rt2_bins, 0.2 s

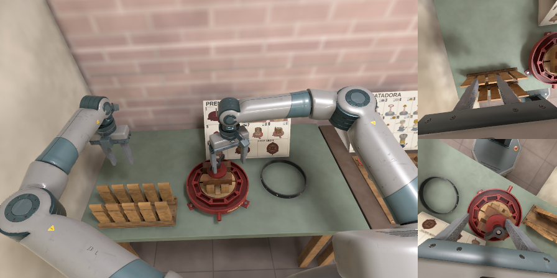R 572 104 216, 0 0 -100, -21 98 0, 107. L 641 506 245, 0 0 -100, -13 -99 0, 54. Base. Camera 30 228 925, 70 -7 -71, -15 -99 -5

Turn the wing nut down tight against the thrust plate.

0 128 128 128 128 128 128 41 128 128 128 128 128 128 148 128 128 128
